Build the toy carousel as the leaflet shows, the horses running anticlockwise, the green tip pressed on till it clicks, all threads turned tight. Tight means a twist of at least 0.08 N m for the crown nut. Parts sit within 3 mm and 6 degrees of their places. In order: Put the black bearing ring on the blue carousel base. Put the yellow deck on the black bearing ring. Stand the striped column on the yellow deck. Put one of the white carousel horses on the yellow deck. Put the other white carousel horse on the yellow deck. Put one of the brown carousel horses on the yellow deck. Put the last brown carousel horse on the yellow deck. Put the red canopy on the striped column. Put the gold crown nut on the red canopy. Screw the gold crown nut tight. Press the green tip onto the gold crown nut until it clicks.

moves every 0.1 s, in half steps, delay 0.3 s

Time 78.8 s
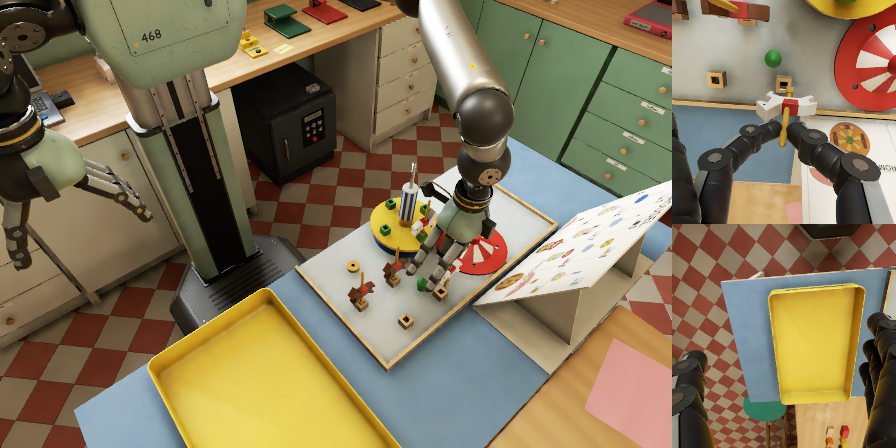C550 R414606335500600500579500562126t500425645i523574647m500574647r477574647e342524345 L553665367500600500578500562001t500511645i523408638m500491647r477412640e533569434

L480474520499504501500
L467458535497504503500e528456543
L456446549497504503500e532444555
L447440560499506504500e529442561
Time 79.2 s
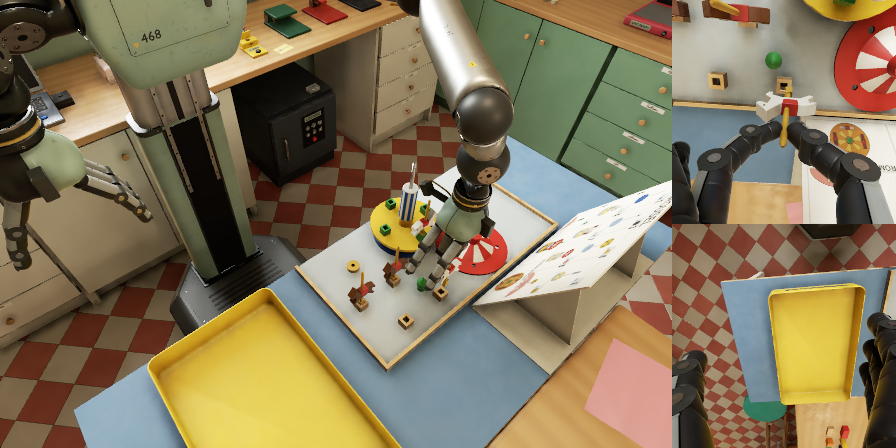C550 R414606335500600500579500562126t500425645i523574647m500574647r477574647e342524345 L552663368500600500579500561001t500511645i523412640m500491647r477413640e536567437

L444438566499506504500e525448562
L447442569499506504500e521452564
L448446573500506506500e516454565
L450452580500506506500e516466571
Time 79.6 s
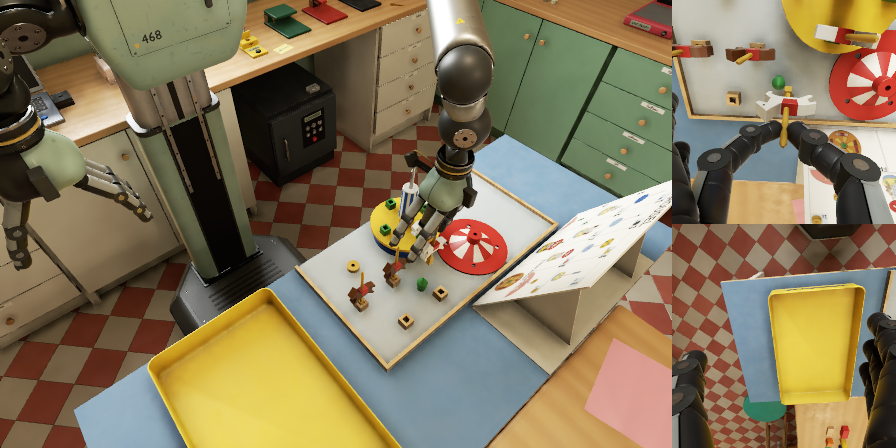C550 R414606335500600500579500562126t500425645i523574647m500574647r477574647e342524345 L542652378498600498582503558001t500511645i523413640m500491647r477413640e543554452

L453462586499506504500e516482577
L460478593499504504500e516496582
L471494599499504504500e515506586
L488520593
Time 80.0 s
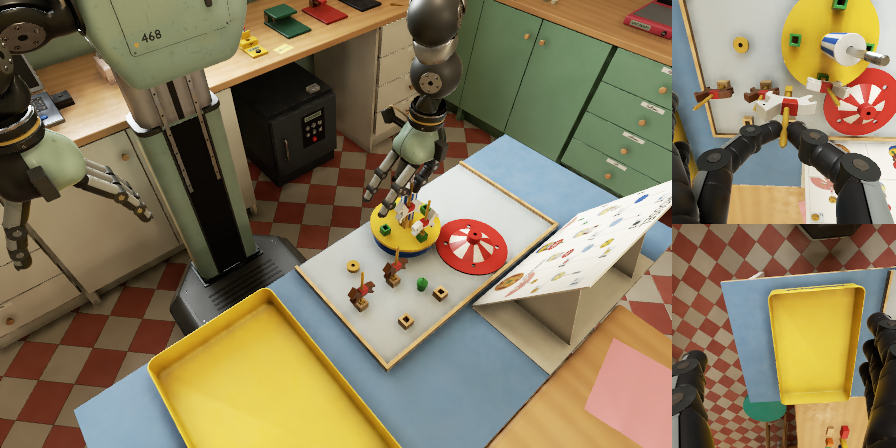C550 R414606335500600500579500562126t500425645i523574647m500574647r477574647e342524345 L531641394496600496584506554001t500511645i523413640m500491647r477413640e547547469

L504544586
L515560569
L519564551
L517554531
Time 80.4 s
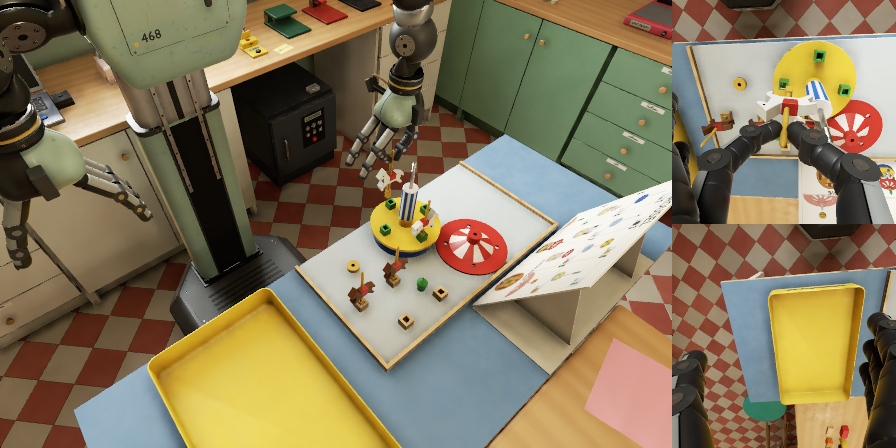C550 R414606336500600500579500562126t500425645i523574647m500574647r477574647e342524345 L526642415494600495585508552001t500511645i523413640m500491647r477413640e550551487

L511536517
L504516507
L500504503
hold
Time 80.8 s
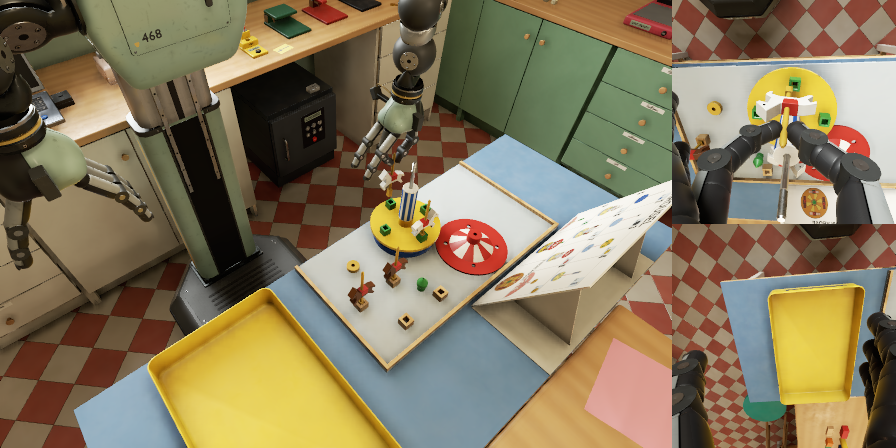C550 R415606335500600500579500562126t500425645i523574647m500574647r477574647e342524345 L530655424494600495585508552001t500511645i523413640m500491647r477413640e551557494

hold
hold
hold
L497498500
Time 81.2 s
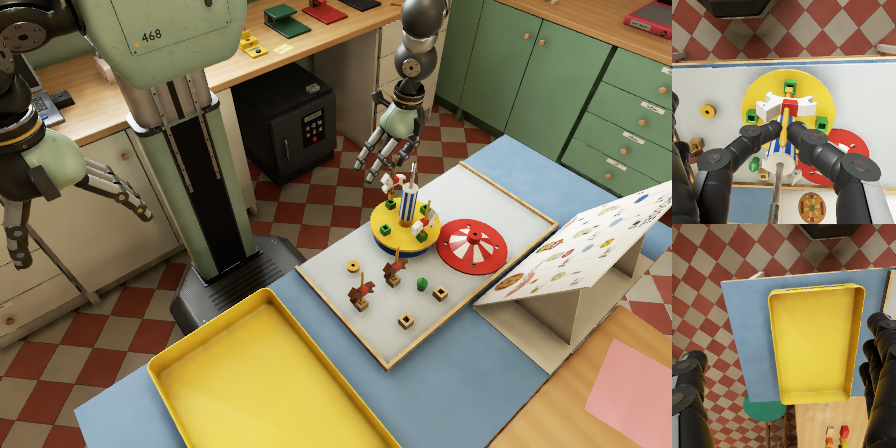C550 R414606335500600500579500562126t500425645i523574647m500574647r477574647e342524345 L531657425494600496585508552001t500511645i523413640m500491647r477413640e551558494

hold
L497498500
hold
hold
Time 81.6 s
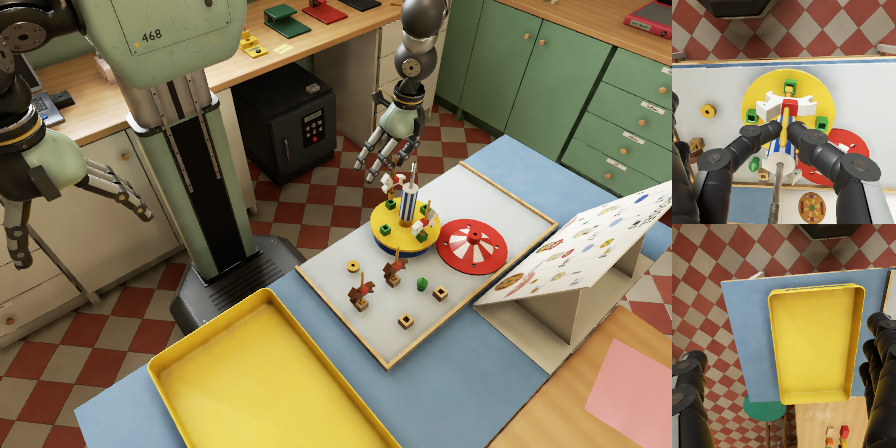C550 R414606335500600500579500562126t500425645i523574647m500574647r477574647e342524345 L531657424494600496585508552001t500511645i523413640m500491647r477413640e551558494

hold
L499506501501500499500
L499512501503500497500
L499512501
L500508500
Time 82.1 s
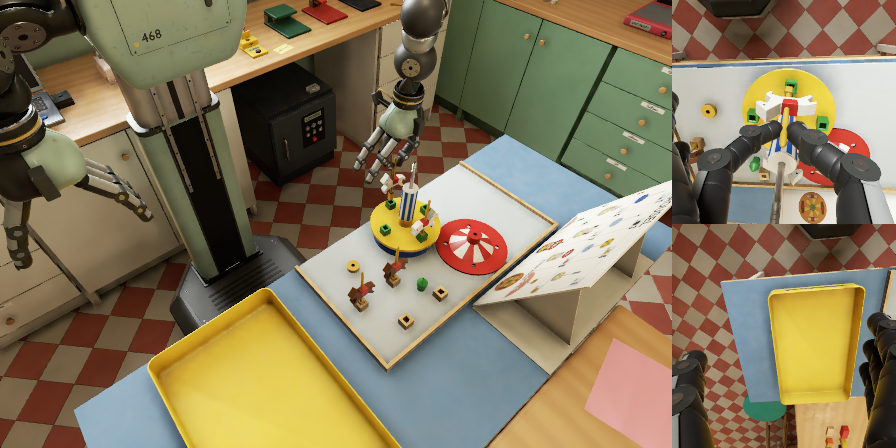C550 R414606335500600500579500562126t500425645i523574647m500574647r477574647e342524345 L531657424494600496585508552001t500511645i523413640m500491647r477413640e551558493

L500506500
L499506501
hold
L499500501
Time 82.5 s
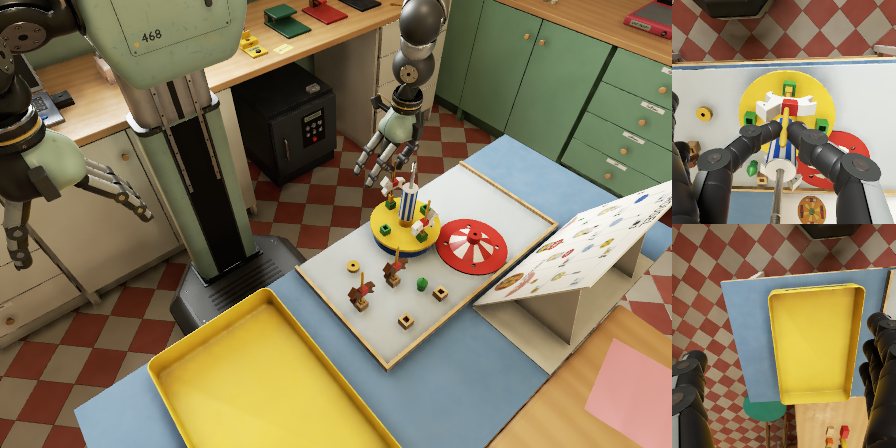C550 R414606335500600500579500562126t500425645i523574647m500574647r477574647e342524345 L531659424495600497585506552001t500511645i523413640m500491647r477413640e551559491

hold
hold
L499506501
L499514501
L499516501
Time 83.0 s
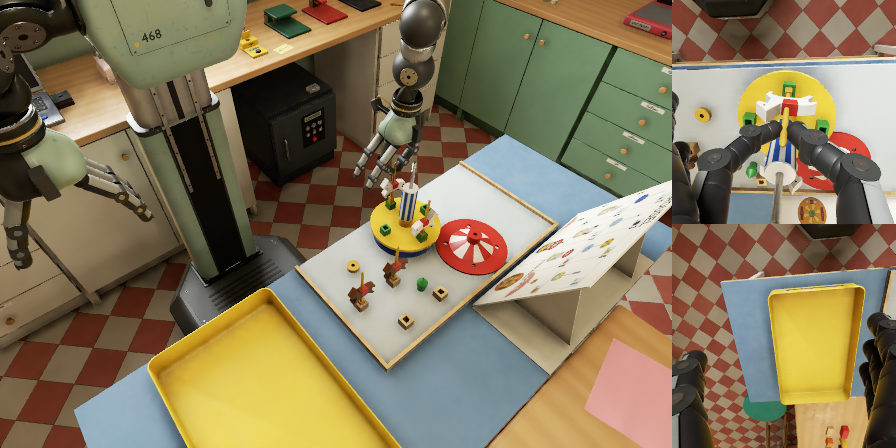C550 R414606335500600500579500562126t500425645i523574647m500574647r477574647e342524345 L531660424495600497585506552001t500511645i523413640m500491647r477413640e551559491

L497514503
L497508503
hold
hold
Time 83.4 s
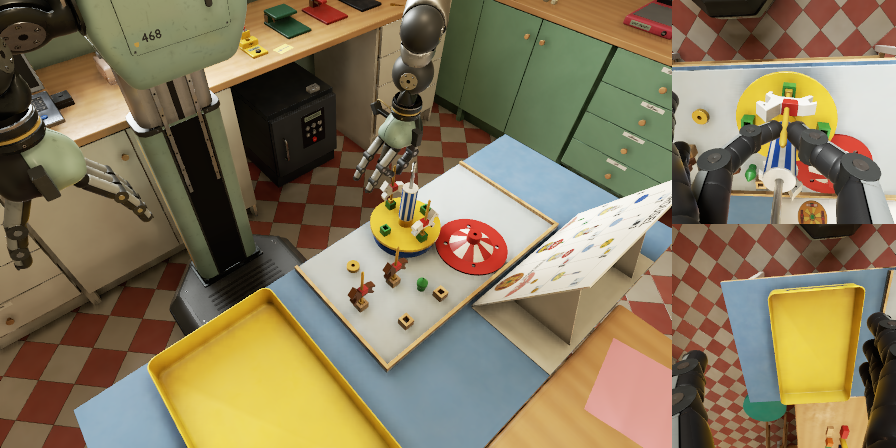C550 R414606335500600500579500562126t500425645i523574647m500574647r477574647e342524345 L531663424495600497585506552001t500511645i523413640m500491647r477413640e552561490

Lt500497499m500506498
Lt500499500m500502500
Lt500501500m500499500
hold
Lt500501500
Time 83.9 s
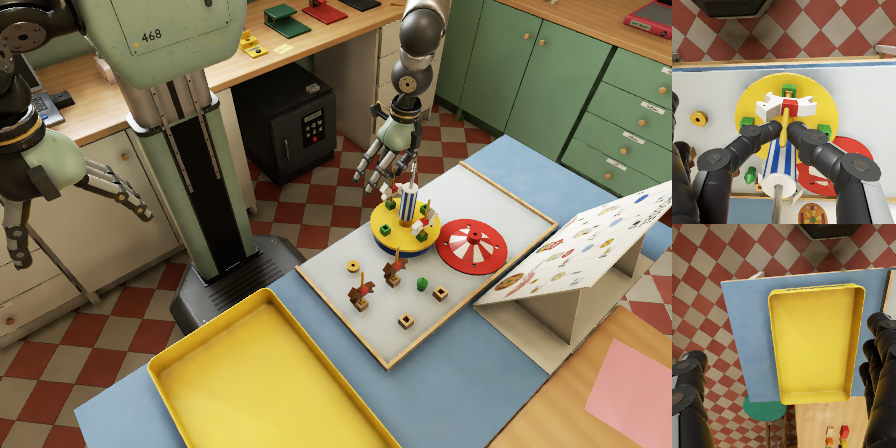C550 R414606335500600500579500562126t500425645i523574647m500574647r477574647e342524345 L531664424495600497585506552001t500511645i523413640m500491647r477413640e552561490

Lt500501500m500499500
Lt500504500m500497500
Lt500507500i500495497m500493500r500495497
Lt500506500i500490493r500490493
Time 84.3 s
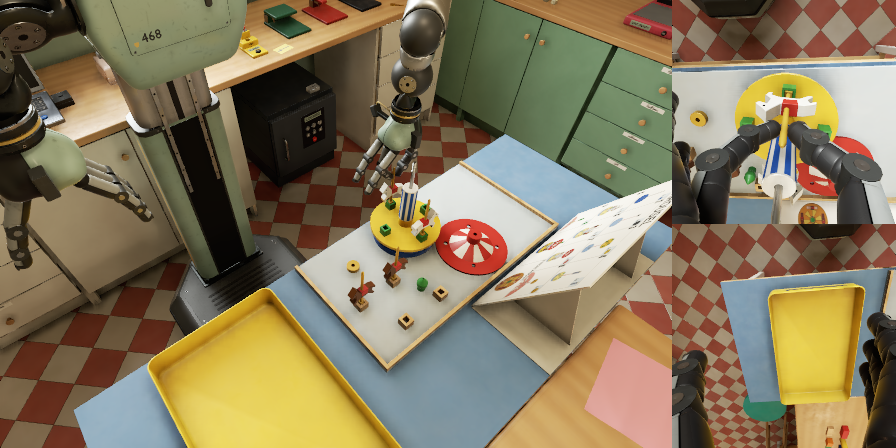C550 R414606335500600500579500562126t500425645i523574647m500574647r477574647e342524345 L531664424495600497585506552004t500512645i523413640m500490647r477413640e552561490

Li500488492r500488492
Li500490493r500490493
Li500494495r500494495
L499496501i500497497r500497497
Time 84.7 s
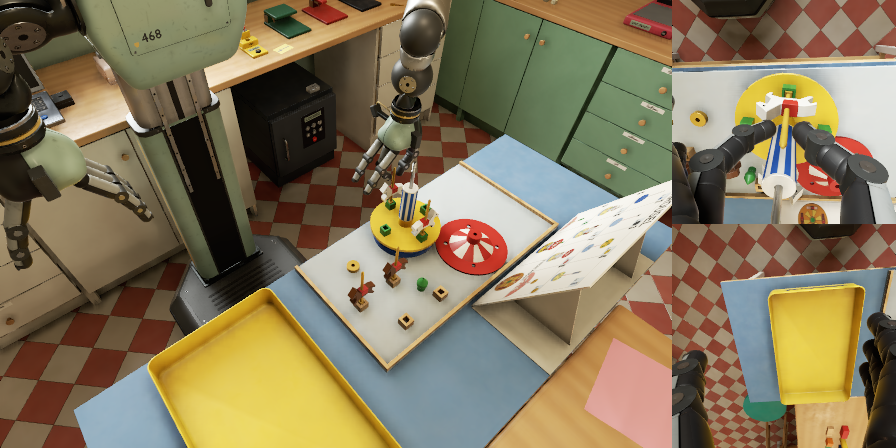C550 R414606335500600500579500562126t500425645i523574647m500574647r477574647e342524345 L531664424495600497585506552016t500518645i523407636m500484647r477406636e552561490

L499482501i500497497r500497498
L500464500i500497497r500497498
L497452494i500497498r500497497
L492448483
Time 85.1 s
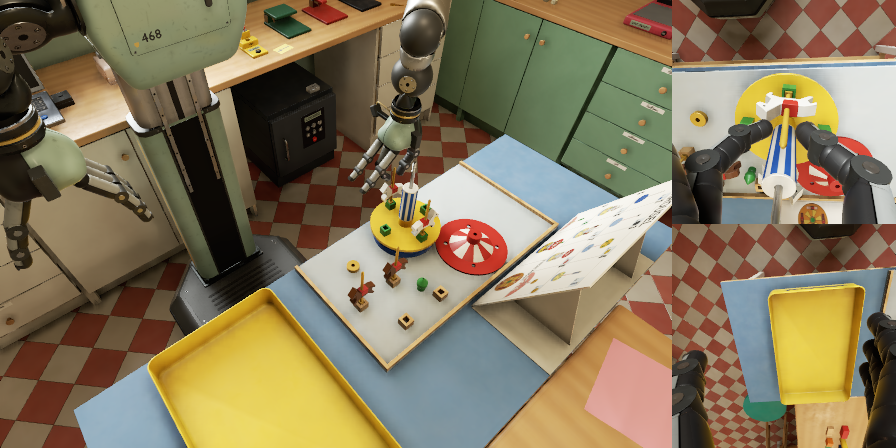C550 R414606335500600500579500562126t500425645i523574647m500574647r477574647e342524345 L531663424495600497585506552018t500519645i523401632m500483647r477401632e552560491

L482444456i500497497r500499499
L472446429501498499500r500497497
L465454411
L463466405503496497500e480456394
